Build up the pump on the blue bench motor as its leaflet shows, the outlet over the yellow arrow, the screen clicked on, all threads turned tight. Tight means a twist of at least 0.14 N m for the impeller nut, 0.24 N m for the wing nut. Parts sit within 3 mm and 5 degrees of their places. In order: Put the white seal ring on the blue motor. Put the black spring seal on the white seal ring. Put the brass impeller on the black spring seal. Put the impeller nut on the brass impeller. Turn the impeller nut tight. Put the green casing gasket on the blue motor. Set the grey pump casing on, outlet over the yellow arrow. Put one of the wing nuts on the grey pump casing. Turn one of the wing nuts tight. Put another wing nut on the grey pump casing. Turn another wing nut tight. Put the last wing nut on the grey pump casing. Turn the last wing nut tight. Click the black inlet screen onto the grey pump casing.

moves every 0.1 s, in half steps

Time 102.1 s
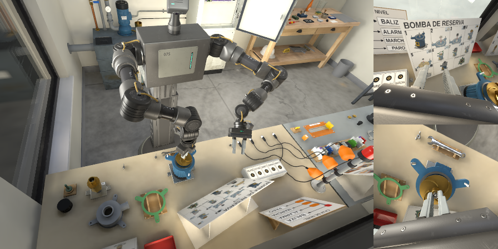C549 R520725385500600500568500573012e465631381 L588707382498561421400500503036e641651476

R503500499500588500500
R503500499500546500500
hold
hold
hold
R503500499498500499511
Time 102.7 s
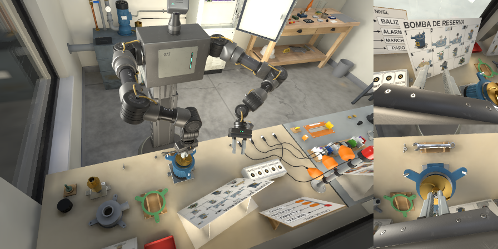C549 R520725385499600500587500549012e464634380 L588707382498561421400500503036e641651476

hold
hold
hold
hold
hold
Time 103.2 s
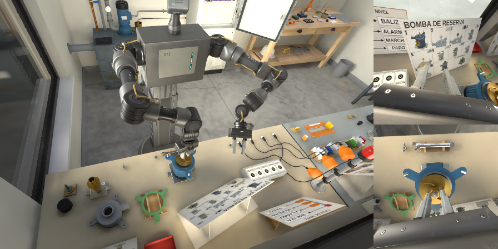C549 R520725385500600500587500549023e464634380 L589707382498561421400500503036e641651476

R498498499500490500500
R498498499500476500500e502488501
R500498500500450500500
R502498501500420500500
R500500500500400500500e503474502
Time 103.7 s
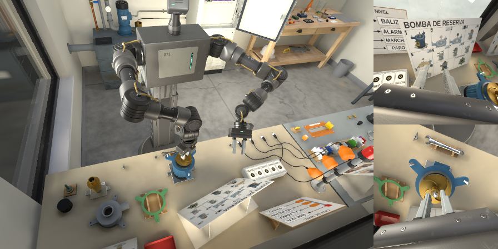C549 R520724385500600500558500582023e464632381 L589707382498561421400500503036e641651476

R499500502500394500500
R500498500500392500500
R500498500500392500500
R498500499500392500500e507474504
R499500502500392500500
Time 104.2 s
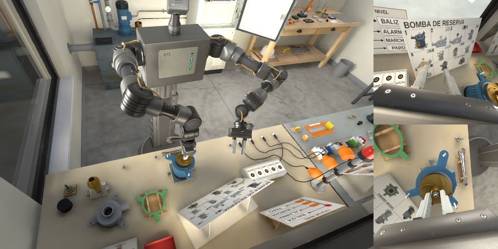C549 R520724384500600500465500594023e466626382 L589707382498561421400500503036e641651476

R500500500500390500500
R500502500500390500500e512478507
R500500500500392500500
R500498500500392500500
R500498500500392500500e514472511
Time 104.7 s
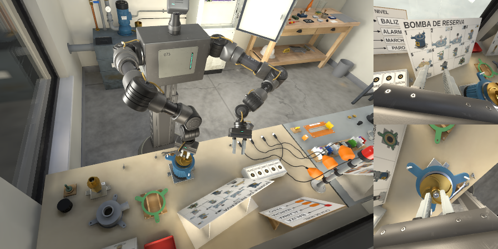C549 R520725384500600500402500522023e469620384 L589707382498561421400500503036e641651476

R500498500500392500500e506482506
R499500502500392500500
R500500500501390498500e497502498
R500500500501392498500
R498502499500392500500e497504498
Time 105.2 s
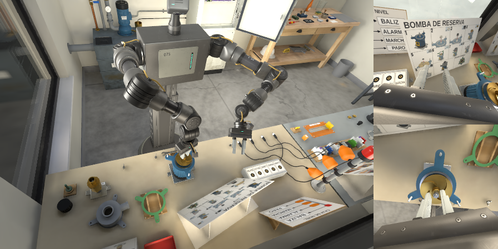C549 R520725385500600501427500432023e471617385 L588707382498561421400500503036e641651476

R500500500498392499500
R500500500500392500500e497504498
R500498500500392500500
R499500502500392500500e497502498
R500500500500392500500
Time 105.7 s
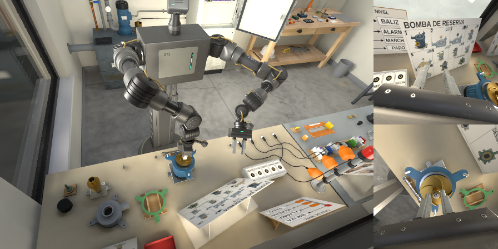C549 R520724385500600500516500401023e471617385 L589707382498561421400500503036e641651476

R500502500500392500500e497504498
R500500500500392500500e497502498
R499500502500392500500e493506496
R500498500500414500500
R500500500500456500500
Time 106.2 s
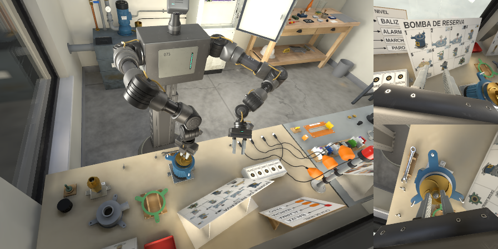C549 R520725385500600500585500448023e471618385 L588707382498561421400500503036e641651476

hold
hold
R500500500500500500477
hold
hold
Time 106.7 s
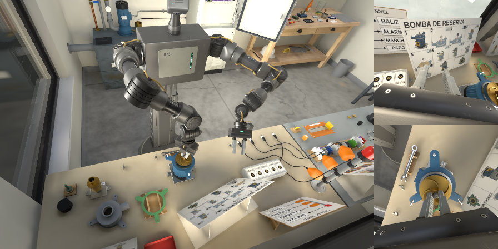C549 R520725385500600500586500450013e471617385 L588707382498561421400500503036e641651476

hold
hold
hold
R500500500501524498500
R500500500500568500500
R500500500500600500500
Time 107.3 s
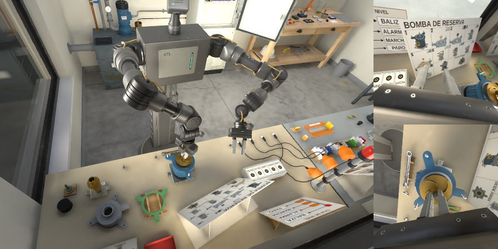C549 R520725385500600500566500425012e470619384 L589707382498561421400500503036e641651476

R500500500500608500500
R500500500500610500500
R500500500500610500500
R500500500500612500500
R500500500500612500500
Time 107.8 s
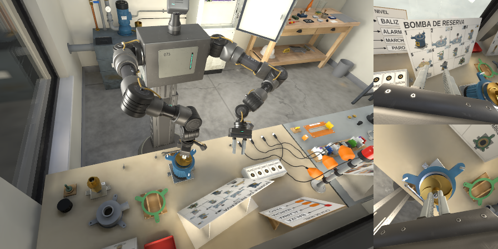C549 R520725385500600500473500404012e467626382 L589707382498561421400500503036e641651476

R500500500500614500500
R500500500500610500500e492518495
R501500503500610500500
R501500503500612500500e498500499
R501500503500612500500
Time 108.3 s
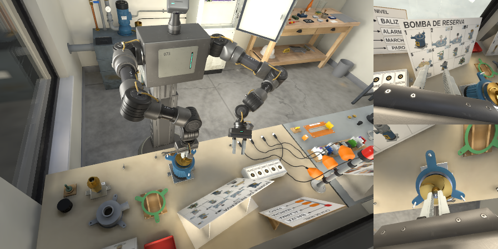C549 R520725384500600500404500471012e465630381 L588708382498561421400500503036e641651476

R501500503500610500500e500496500
R501500503500612500500
R502500501500612500500e500500500
R502500501500614500500e500498500
R502500501500610500500
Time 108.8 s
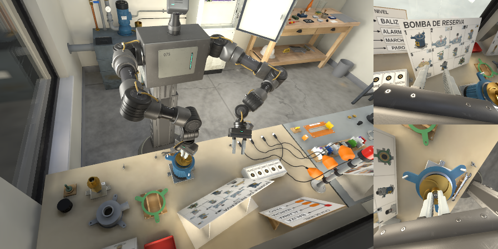C549 R520725384500600500425500566012e465631381 L588707382498561421400500503036e641651476

R502500501500612500500e498498499
R502500501500610500500
R503500502500612500500e500492500
R502500501500612500500
R502500501500612500500e498498499
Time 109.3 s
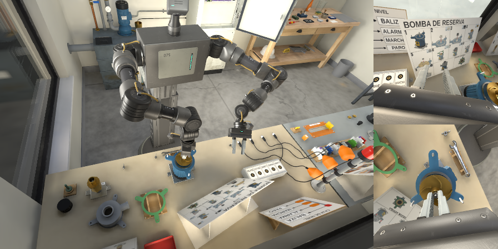C549 R520725385500600500515500599012e465631381 L588708382498561421400500503036e641652476

R503500499500612500500e498494499
R503500499500612500500
R503500499500612500500
R503500499500588500500
R503500499498546499500
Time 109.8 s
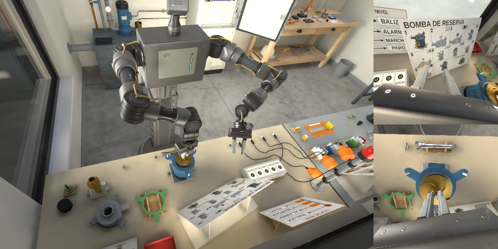C549 R520725385499600500586500550012e464634381 L588707382498561421400500503036e641652476

Re502498501
hold
hold
R503500499501500498500
hold
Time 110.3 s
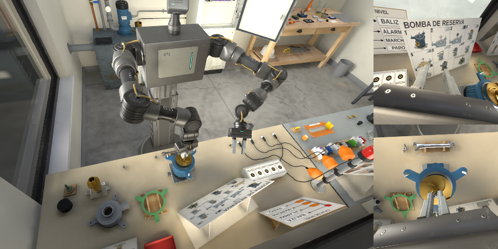C549 R520725385500600500587500549012e464634380 L588707382498561421400500503036e641651476

hold
R503500499500498500511
hold
hold
hold
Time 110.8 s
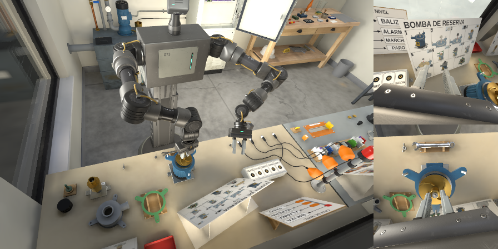C549 R520725385500600500587500549023e464634381 L589708382498561421400500503036e641651476

R497498501500492500500
R497498501500478500500
R500498500498450499500
R500498500498420499500
R500500500500400500500e505472503
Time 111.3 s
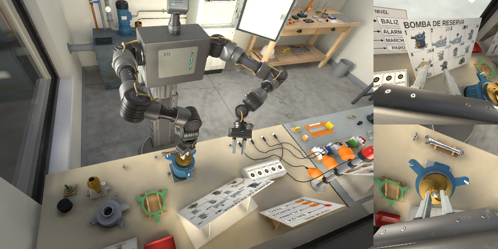C549 R520725385500600500559500581023e464632381 L589707382498561421400500503036e641651476

R500500500502392501500
R500500500500390500500
R500498500500392500500
R499500502500392500500e507472504
R500500500500392500500
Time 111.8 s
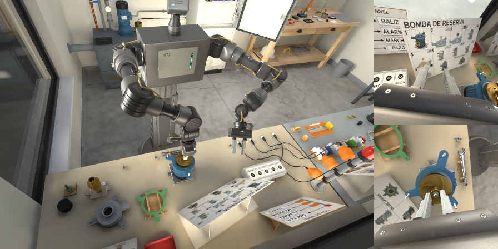C549 R520725385500600500465500594023e467626382 L588707382498561421400500503036e641652476

R500500500500390500500
R499500502500392500500
R500498500500392500500e509470508
R500500500500390500500
R500500500500390500500
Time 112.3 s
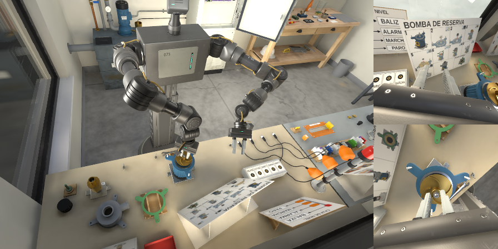C549 R520725385500600500403500523023e470619384 L588707382498561421400500503036e641651476

R499500502501390498500e505492503
R500500500501392498500
R498500499498392499500e498500499
R498500499498390499500
R500500500500390500500e497504498
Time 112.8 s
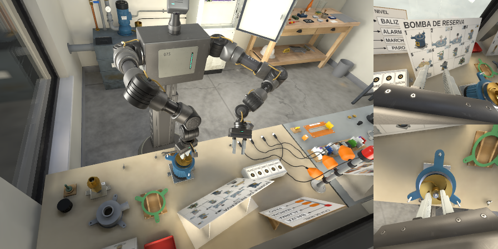C549 R520725385500600500427500432023e471617385 L588707382498561421400500503036e641651476

R500498500500392500500
R500500500500392500500e497504498
R500498500500390500500
R500500500500392500500e498504499
R500500500500392500500
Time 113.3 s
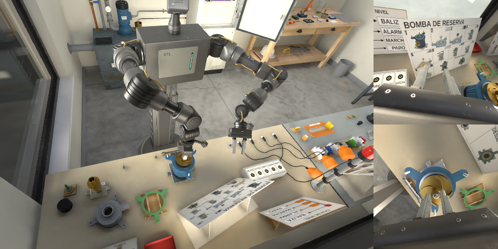C549 R520725385500600500515500401023e471617385 L589708382498561421400500503036e641651476

R499502502500392500500e497504498
R500498500500390500500
R500500500500392500500e495504497
R500500500500416500500
R497502501500458500500
